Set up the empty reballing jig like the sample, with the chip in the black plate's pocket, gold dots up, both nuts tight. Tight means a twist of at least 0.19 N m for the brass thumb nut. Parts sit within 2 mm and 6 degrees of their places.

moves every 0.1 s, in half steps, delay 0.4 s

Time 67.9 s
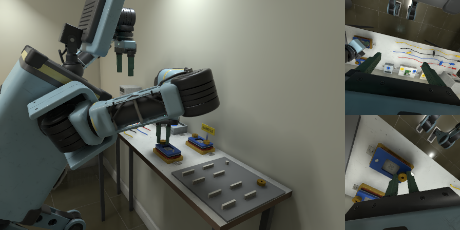C517 R494589458500600499404500526023e514524383 L451531495501600499445501584110e408505551

R504500500500616500500
R504500500498616499500e489476507
R504500500498614499500
R503500499498614499500
R503500499499608497500e488476504
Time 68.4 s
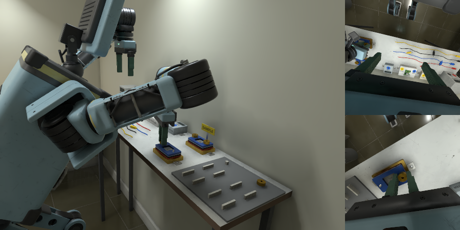C517 R494589458500600500477500597023e511519383 L451531495501600499445501584110e408505551

R503500499498568499500
R503500499500524500500
hold
hold
R501500498498500499510
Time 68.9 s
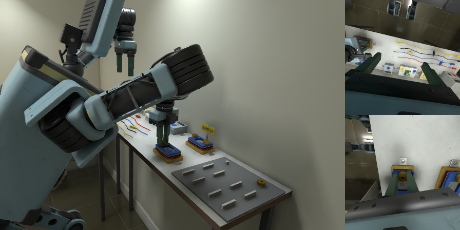C517 R494589458500600500573500568023e508513385 L451531495501600499445501584110e408505551

R501500498498500499508
hold
hold
R502500501500474500500
R502500501502430501500
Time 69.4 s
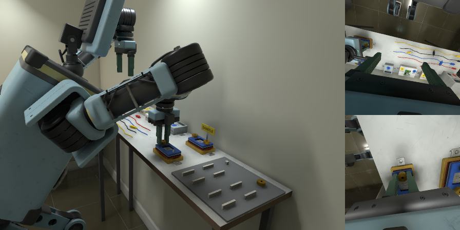C517 R494589458500600500580500560023e508512385 L451531495501600499445501584110e408505551

R501500498502398501500e513524491
R501500498500388500500
R500500500500388500503e512526500
R500500500500388500500
R501500498500386500500e511526498
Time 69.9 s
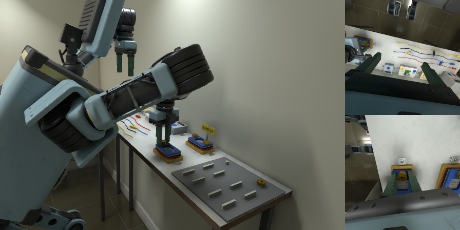C517 R494589458500600500564500577031e509513385 L451531495501600499445501584110e408505551

R500500500500386500500
R500500500500388500500
R500500500500388500500e508522498
R500500500500386500500
R500502500500386500500e508522498
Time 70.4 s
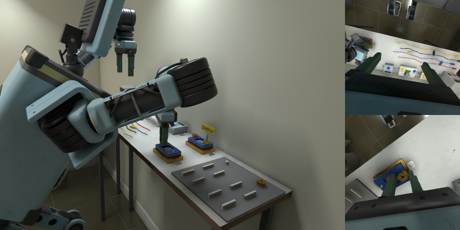C517 R494589458500600499465501594034e512520384 L451531495501600499445501584110e408505551

R500500500500388500503
R500500500500388500500e506518502
R502500501500386500500
R503500499500386500500e506518499
R501500498500388500500
